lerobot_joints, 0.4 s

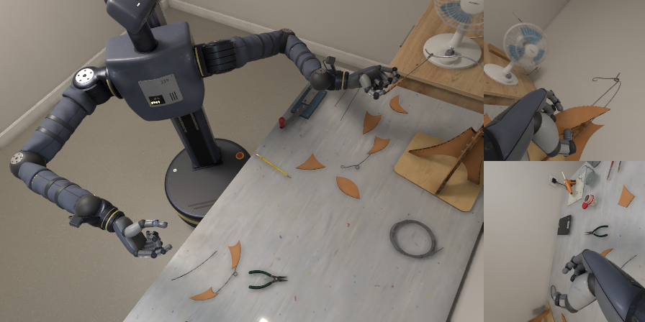R joints 84 40 -82 91 -87 19 -67, 657 -3 1066, 9 99 9, 83 -2 -55, 25, tips 15 19 124, 15 74 126, 6 43 74, -10 40 66, -22 39 59. L joints 125 131 -118 122 -17 -59 159, 335 717 1049, 88 48 -5, 46 -87 -18, 24, tips 17 -20 107, 17 -73 108, 6 -45 63, -10 -43 56, -22 -42 51. Torso joints 596. Camera 980 249 1820, -55 -3 -84, 17 98 -14
{"right_j1.pos": 84.2, "right_j2.pos": 39.7, "right_j3.pos": -82.2, "right_j4.pos": 91.5, "right_j5.pos": -87.3, "right_j6.pos": 19.1, "right_j7.pos": -66.5, "right_grip.pos": 26, "right_thumb_x.pos": 14.7, "right_thumb_y.pos": 18.9, "right_thumb_z.pos": 124.0, "right_index_x.pos": 15.3, "right_index_y.pos": 74.5, "right_index_z.pos": 125.6, "right_middle_x.pos": 6.1, "right_middle_y.pos": 43.1, "right_middle_z.pos": 74.1, "right_ring_x.pos": -10.0, "right_ring_y.pos": 39.9, "right_ring_z.pos": 66.2, "right_little_x.pos": -21.7, "right_little_y.pos": 39.1, "right_little_z.pos": 59.1, "left_j1.pos": 125.1, "left_j2.pos": 131.3, "left_j3.pos": -118.1, "left_j4.pos": 121.6, "left_j5.pos": -17.2, "left_j6.pos": -58.6, "left_j7.pos": 159.1, "left_grip.pos": 25, "left_thumb_x.pos": 16.7, "left_thumb_y.pos": -19.9, "left_thumb_z.pos": 107.4, "left_index_x.pos": 16.5, "left_index_y.pos": -72.7, "left_index_z.pos": 107.6, "left_middle_x.pos": 6.5, "left_middle_y.pos": -45.3, "left_middle_z.pos": 62.7, "left_ring_x.pos": -10.2, "left_ring_y.pos": -43.3, "left_ring_z.pos": 56.2, "left_little_x.pos": -22.2, "left_little_y.pos": -41.6, "left_little_z.pos": 51.3, "t1.pos": 596.1}

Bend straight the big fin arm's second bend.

{"right_j1.pos": 84.2, "right_j2.pos": 39.8, "right_j3.pos": -82.2, "right_j4.pos": 91.5, "right_j5.pos": -87.2, "right_j6.pos": 19.1, "right_j7.pos": -66.5, "right_grip.pos": 26, "right_thumb_x.pos": 14.3, "right_thumb_y.pos": 18.7, "right_thumb_z.pos": 124.0, "right_index_x.pos": 14.5, "right_index_y.pos": 74.3, "right_index_z.pos": 124.8, "right_middle_x.pos": 6.1, "right_middle_y.pos": 43.1, "right_middle_z.pos": 74.2, "right_ring_x.pos": -10.0, "right_ring_y.pos": 39.9, "right_ring_z.pos": 66.3, "right_little_x.pos": -21.5, "right_little_y.pos": 39.1, "right_little_z.pos": 59.1, "left_j1.pos": 130.7, "left_j2.pos": 131.2, "left_j3.pos": -122.7, "left_j4.pos": 118.0, "left_j5.pos": -22.9, "left_j6.pos": -55.9, "left_j7.pos": 161.6, "left_grip.pos": 9, "left_thumb_x.pos": 16.6, "left_thumb_y.pos": -33.6, "left_thumb_z.pos": 103.1, "left_index_x.pos": 18.5, "left_index_y.pos": -59.7, "left_index_z.pos": 102.6, "left_middle_x.pos": 6.5, "left_middle_y.pos": -45.3, "left_middle_z.pos": 62.6, "left_ring_x.pos": -10.2, "left_ring_y.pos": -43.4, "left_ring_z.pos": 55.8, "left_little_x.pos": -21.8, "left_little_y.pos": -41.6, "left_little_z.pos": 51.4, "t1.pos": 595.9}
